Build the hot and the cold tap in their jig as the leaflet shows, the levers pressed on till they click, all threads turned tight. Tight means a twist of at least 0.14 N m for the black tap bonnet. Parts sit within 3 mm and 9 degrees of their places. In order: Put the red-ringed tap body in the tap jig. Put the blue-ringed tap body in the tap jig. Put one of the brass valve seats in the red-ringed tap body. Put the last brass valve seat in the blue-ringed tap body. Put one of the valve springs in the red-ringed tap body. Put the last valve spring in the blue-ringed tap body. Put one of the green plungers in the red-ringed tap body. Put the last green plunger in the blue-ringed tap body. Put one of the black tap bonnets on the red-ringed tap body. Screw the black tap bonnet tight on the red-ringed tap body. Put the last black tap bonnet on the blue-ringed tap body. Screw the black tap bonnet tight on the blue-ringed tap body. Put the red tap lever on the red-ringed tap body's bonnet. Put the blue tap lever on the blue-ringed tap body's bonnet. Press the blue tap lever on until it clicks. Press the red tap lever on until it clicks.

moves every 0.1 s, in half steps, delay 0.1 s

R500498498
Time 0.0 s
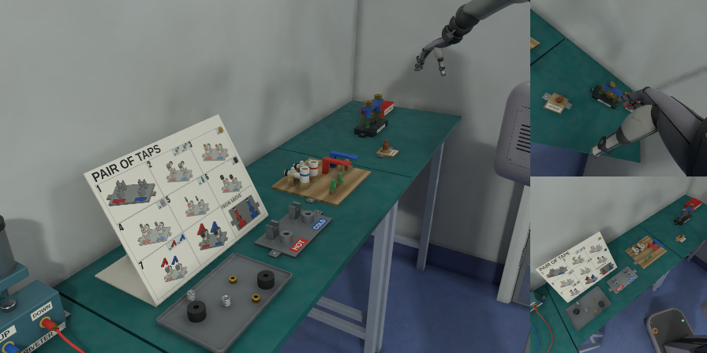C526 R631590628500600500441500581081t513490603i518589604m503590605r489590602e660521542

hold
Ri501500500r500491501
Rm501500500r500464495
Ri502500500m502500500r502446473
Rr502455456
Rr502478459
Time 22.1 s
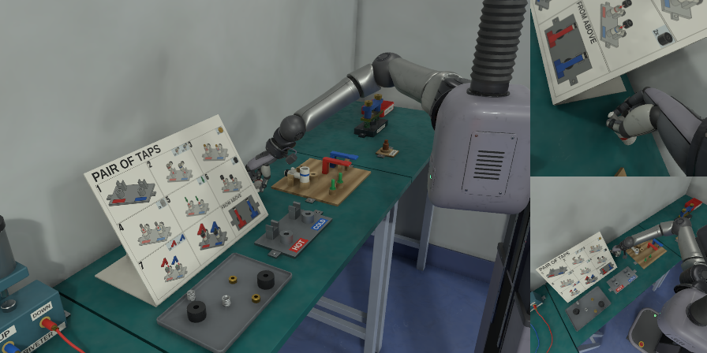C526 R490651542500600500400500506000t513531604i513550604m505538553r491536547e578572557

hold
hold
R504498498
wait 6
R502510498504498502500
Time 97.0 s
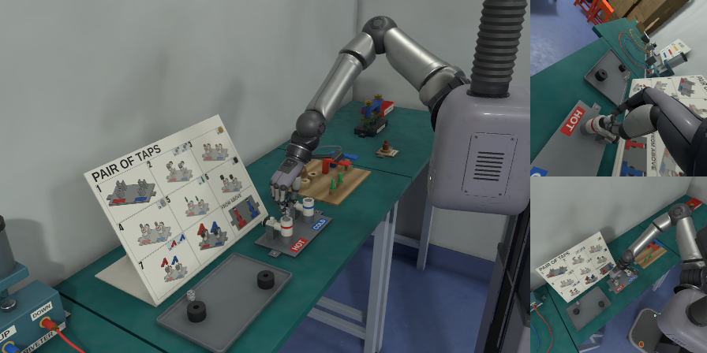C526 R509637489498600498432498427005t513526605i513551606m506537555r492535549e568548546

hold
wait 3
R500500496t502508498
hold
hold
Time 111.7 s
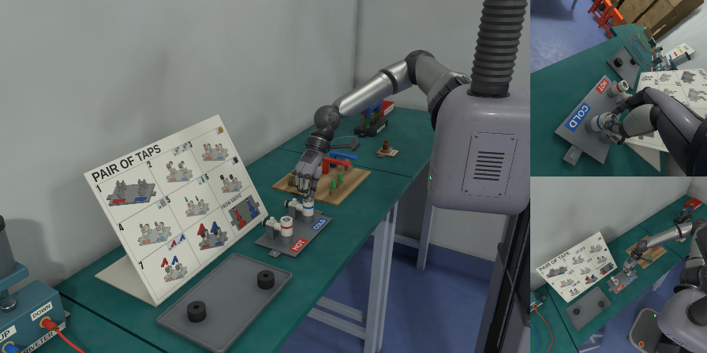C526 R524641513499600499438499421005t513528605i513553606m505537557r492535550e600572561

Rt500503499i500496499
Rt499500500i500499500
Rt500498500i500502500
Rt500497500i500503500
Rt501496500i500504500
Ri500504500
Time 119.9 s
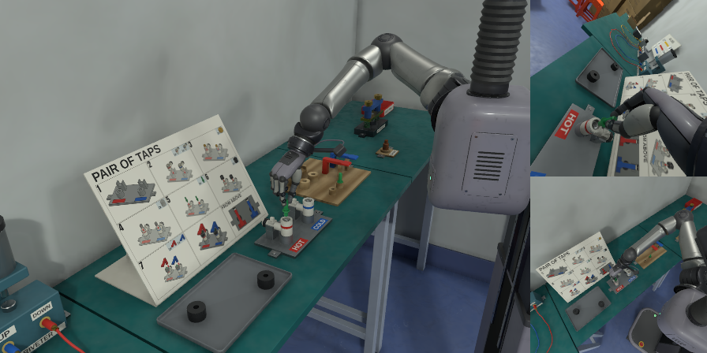C526 R508632489496600497426495433000t513529605i513547606m505537556r492535550e576560554

hold
R500498498
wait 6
R500508498502500496500
R500516496502500494500
R500522496502500494500
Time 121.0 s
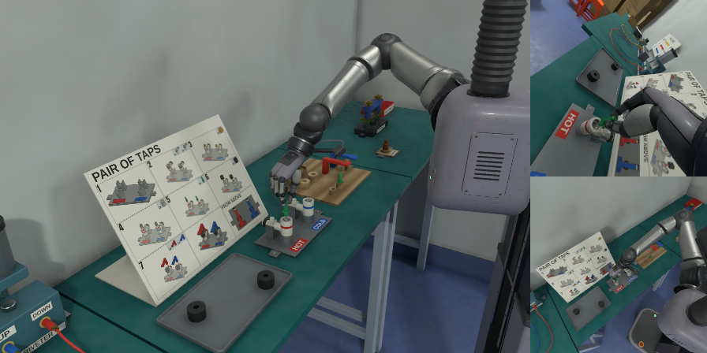C526 R508632489497600497426496433000t513529605i513547606m505537556r492535550e575560554

R500524496
R500524498
R502522498
R502514498
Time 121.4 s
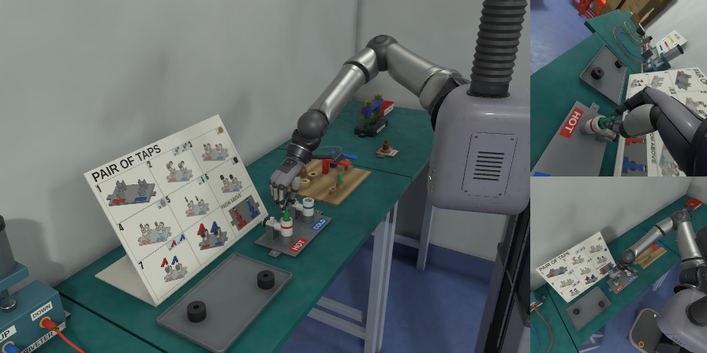C526 R508637489499600498426498433000t513529605i513547606m505537556r492535550e573561553

hold
R500502498
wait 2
Rt500503499i500497499
Rt500501500i500501500
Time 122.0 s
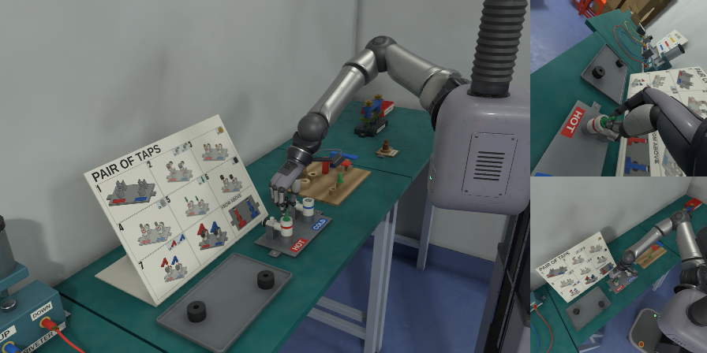C526 R508638489499600498426498433000t512529605i513547606m505537556r492535550e572561553

Rt500498500i500502500
Rt500497500i500503500
Rt500496500i499504500
Rt500494500i499507500m500500502r500500501
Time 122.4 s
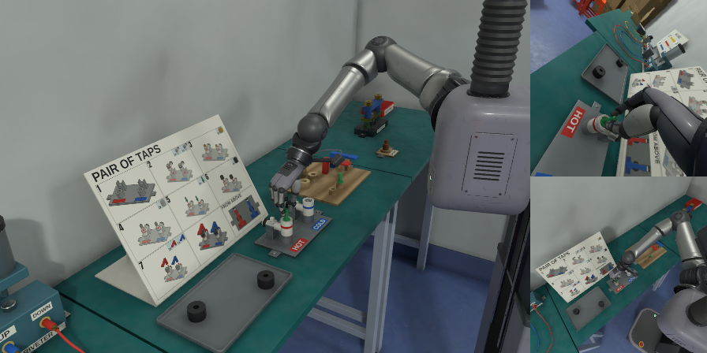C526 R508638489499600498426498433004t512527605i513550606m505537556r492535550e572561553

Rt500497500r500499503
Ri500503500r500499504
Rm500500502r500499504
hold
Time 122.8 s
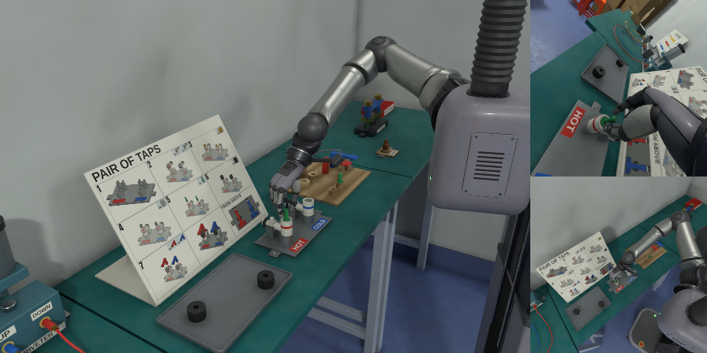C526 R508638489499600498426498433010t512523605i513555606m505537558r492534553e572561553

Rm500500502r500500502
Rm500500502
hold
Rm500500502
R500490498
R500474500e512498505
R504464506m500500501
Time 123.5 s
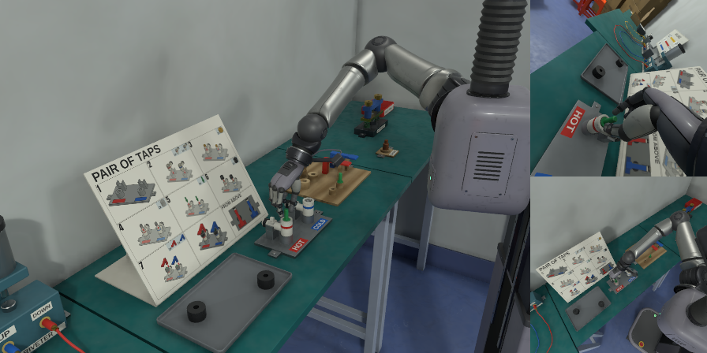C526 R508638489499600498426498433010t512523605i513555606m505537561r492534555e572561553

R513464517
R524476534
R534488554
R545500573
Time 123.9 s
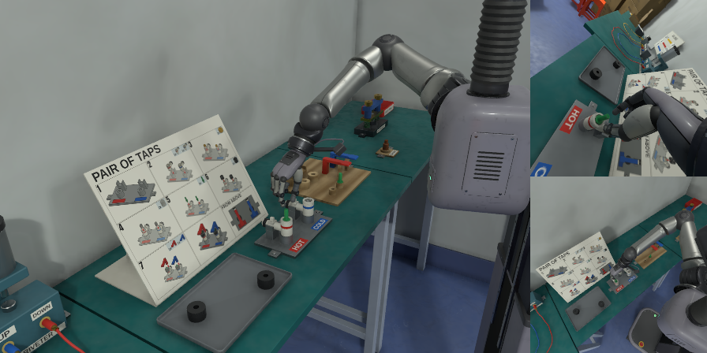C526 R510632492499600498426498433010t512523605i513555606m505537562r492534555e578561556

R555510590502500500500
R561514600
R563516602502500498500
R565518602
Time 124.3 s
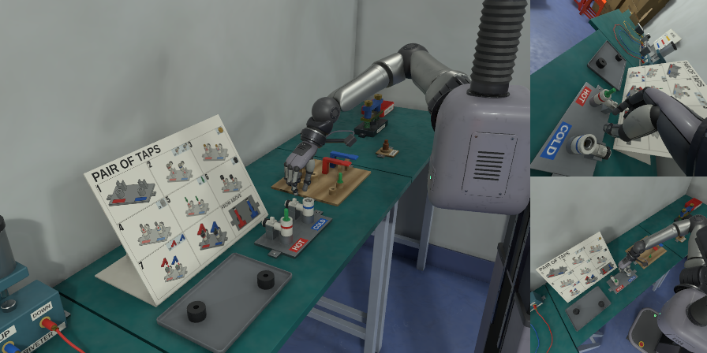C526 R519633508499600498426498433010t512523605i513555606m505537562r492534555e597569561

R565518602
R563518604
R564518606504500500500
R564518606
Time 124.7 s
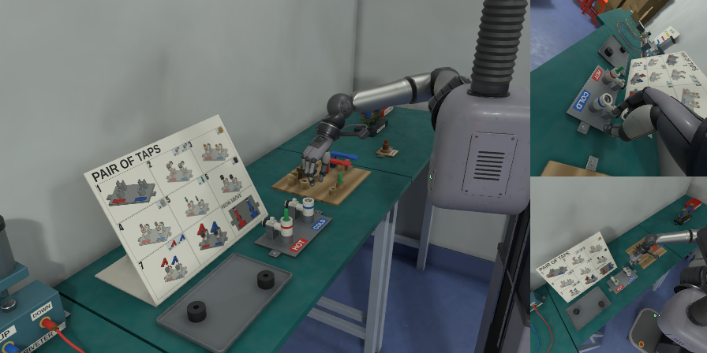C526 R531636526499600498426498433010t512523605i513555606m505537562r492534555e619585558

R564516606504500498500
R561516604
R559516600
R550514587
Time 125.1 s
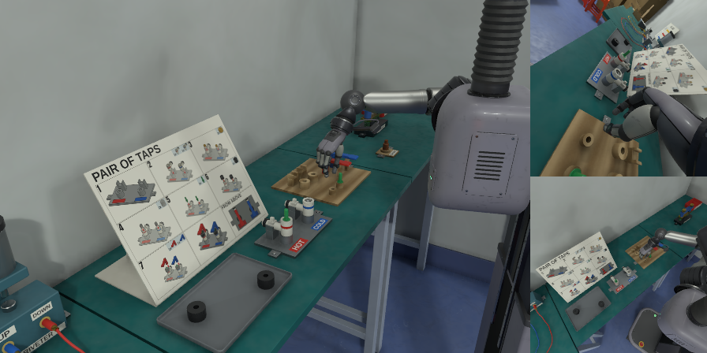C526 R542640546499600499426499433010t512523605i513555606m505537562r492534555e631594552

R539510565
R525506542
hold
hold
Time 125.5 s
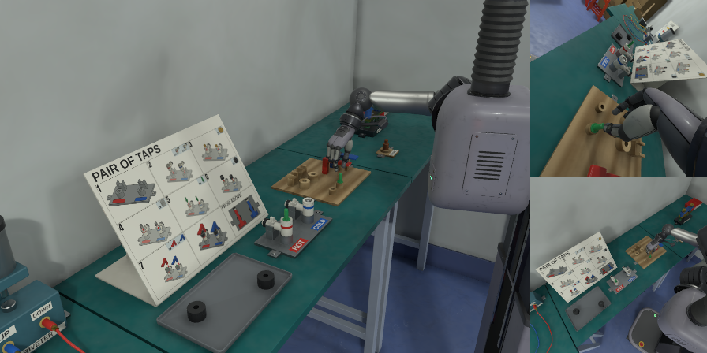C526 R550642559499600499426499433010t512523605i513555606m505537562r492534555e634596549

hold
hold
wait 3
R500512498
R498526498
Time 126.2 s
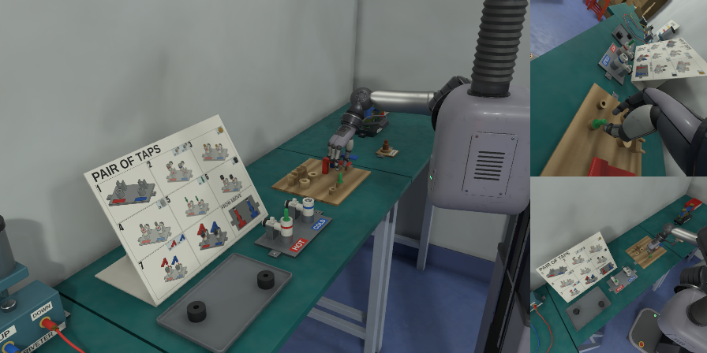C526 R551642560500600500426500433010t512523605i513555606m505537562r492534555e634596549

R500534500
R500532500
R500522498
hold
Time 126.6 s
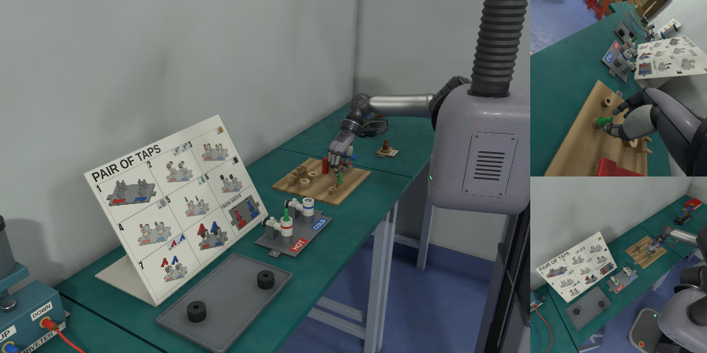C526 R551647560500600500426500433010t512523605i513555606m505537562r492534555e634596550

R498502498502500500500
hold
hold
Rt500505500i500494500
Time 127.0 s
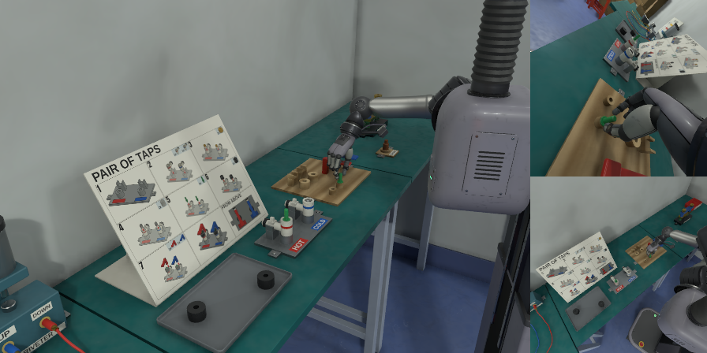C526 R551649560500600500426500433010t512523605i513555606m505537562r492534555e634596550

R500498498t500506500i500493500
Ri500492500
Rt500505500i501492500
Rt500505500i501493499
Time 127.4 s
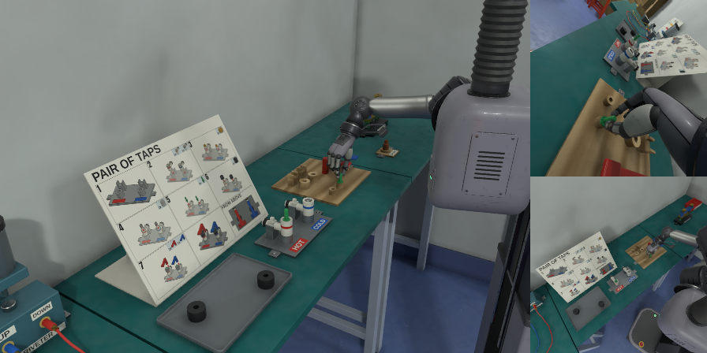C526 R551649560500600501426500433003t512528605i513549606m505537562r492534555e634596550

Rt501505499i501494498
Rt501507497i501493497m500500497r500500498
hold
Ri501496498r500500497
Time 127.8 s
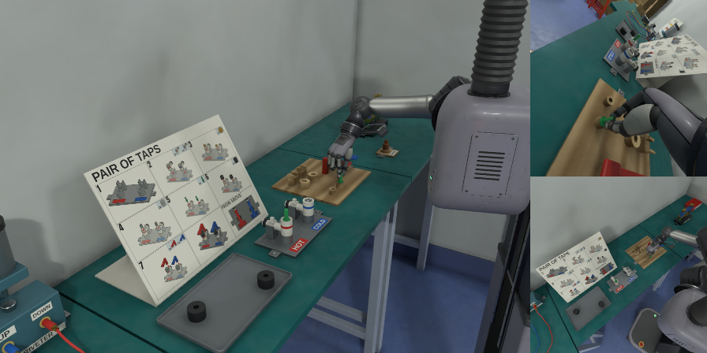C526 R551649560500600501426500433001t512528605i514546606m505537562r492534555e634596550

Rt501508498i501496498m500500497
hold
Rm500500497r500500498
R500496500
R498476498
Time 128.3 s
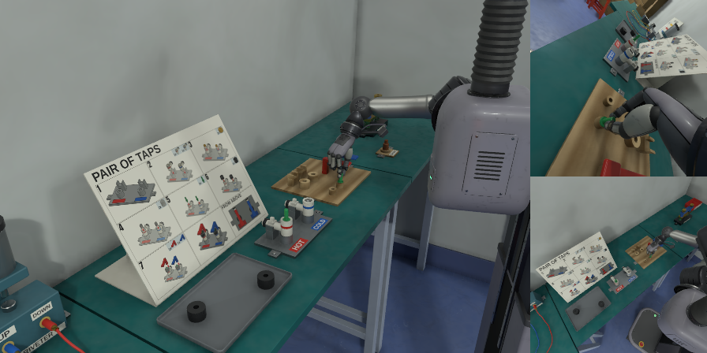C526 R551649560500600500426500433002t513527605i514545606m505537557r492534552e634596550

R495452492r500501499
R484434473
R472432450
R456446423498500502500
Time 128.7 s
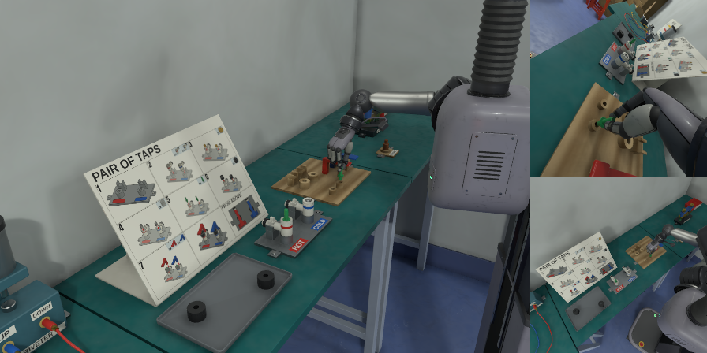C526 R550642558500600501426500433002t512527605i514545606m505537556r492535550e634595550

R445464406
R439476398
R438480394498500502500
R438480394
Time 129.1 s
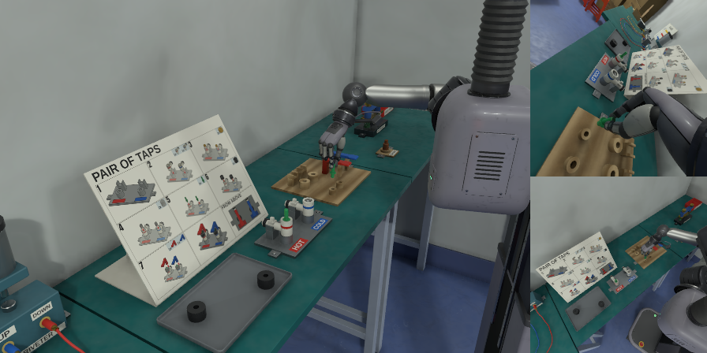C526 R541634543499600500426499433002t512527605i514545606m505537556r492535550e630591553

R440480394496500504500
R443482400
R449484409
R459488427498500502500
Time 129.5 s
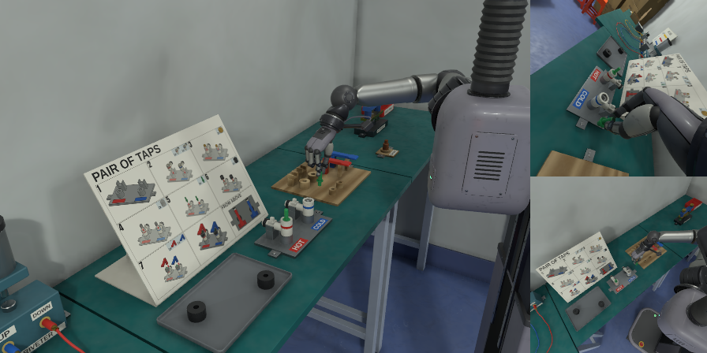C526 R530631525498600499426498433002t512527605i514545606m505537556r492535550e619583558

R470494444
R481504463498500502500
R488514477
R493514488t502509497i500497498r500500499
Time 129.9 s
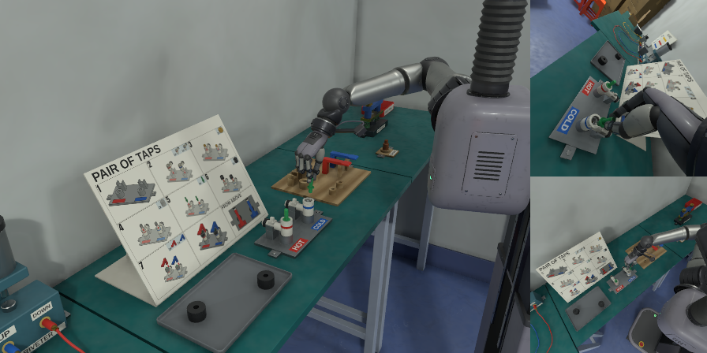C526 R524630514497600498426497433002t512527605i514545606m505537556r492535550e608576561

hold
hold
hold
hold
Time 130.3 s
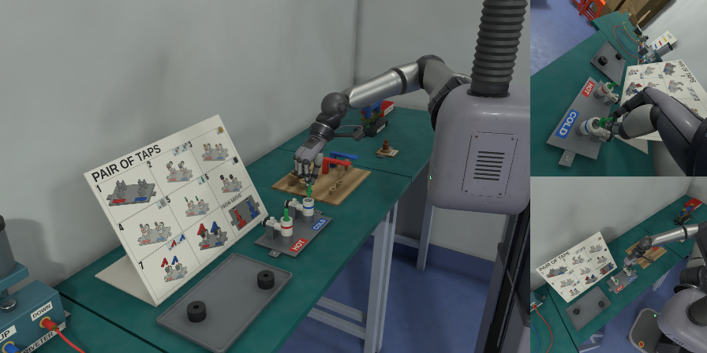C526 R523632512497600498426496433001t513527605i514545606m505537556r492535549e606575561

hold
hold
R498508496502500498500
R496516496504500496500
R494522496
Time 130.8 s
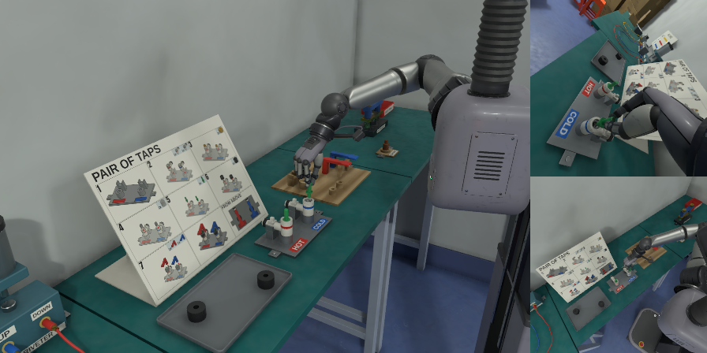C526 R523632512497600498426497433001t513527605i514545606m505537556r492535549e606575561

R496524496
R498524498500500498500
R500522498
R500514498
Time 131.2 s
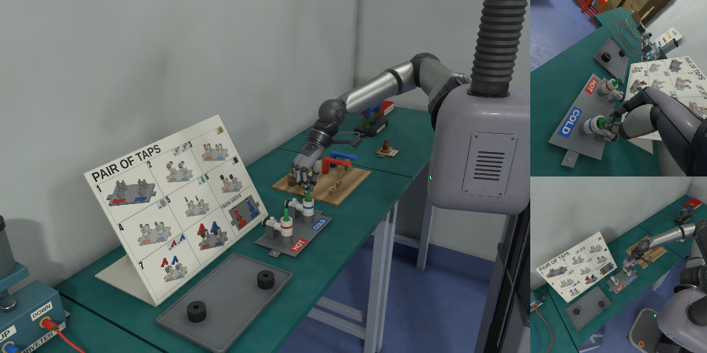C526 R522637512499600499426499433001t513527605i514545606m505537556r492535549e603574561

R500506498
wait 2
Rt500504499i500499500
Rt500499500i500501500
Rt500498500i500501500
Rt500497500i500503500
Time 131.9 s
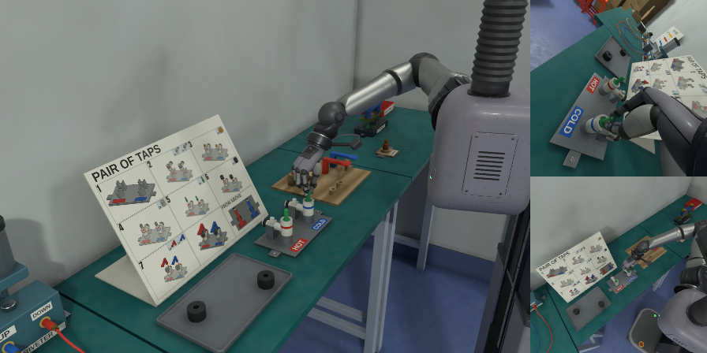C526 R522638512499600499426499433002t513526605i514545606m505537556r492535549e602574561

Rt500497500i499505501
Rt500493500i498514500m500500502r500500502
Rt500486500i499523498m500500504r500499504
Rt500484499i500522498m500500505r500499504
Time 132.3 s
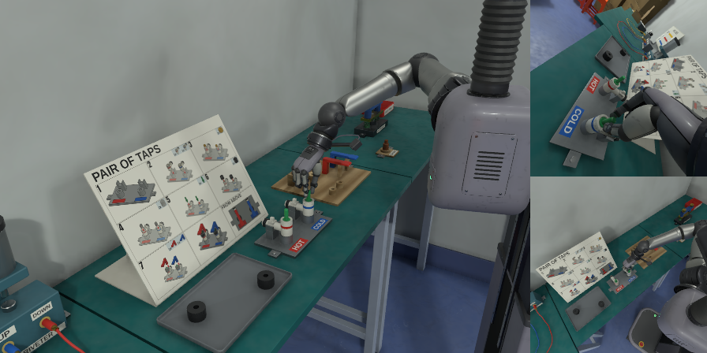C526 R522638512499600499426499433008t513522605i513548607m505537556r492535550e602574561

Rt500490500i500514499m500500502r500499504
Rt500497499m500500502
Rt500501500m500500502
hold
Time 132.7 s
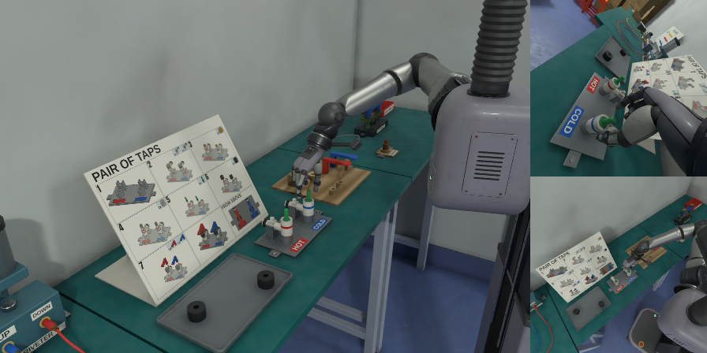C526 R522638512499600499426499433031t513509604i513569605m505537561r492533555e602574561

hold
Rr500500501
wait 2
R500490498
R500474498
R497464490
R492466478
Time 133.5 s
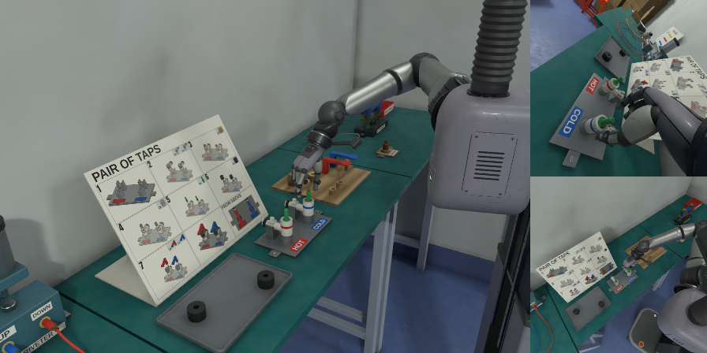C526 R522637512499600499426499433031t513510604i513569605m505537562r492533556e603574561

R483476461500498500500
R474486442
R464494420502496500500
R459498403502496500500
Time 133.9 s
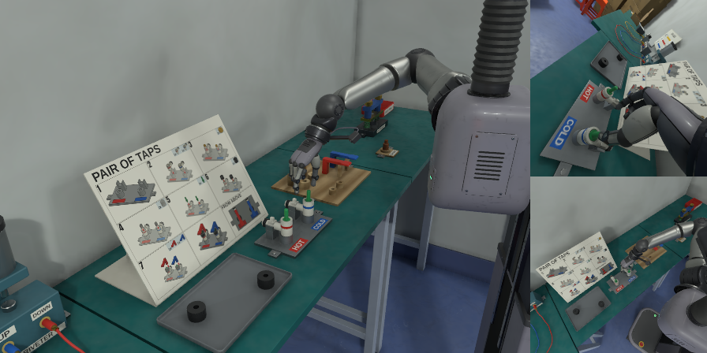C526 R520632506499600499426499433031t513510604i513569605m505537562r492533556e597570561

R454504391502494500500
R452512385
R452524385500496500500
R454534387498496500500
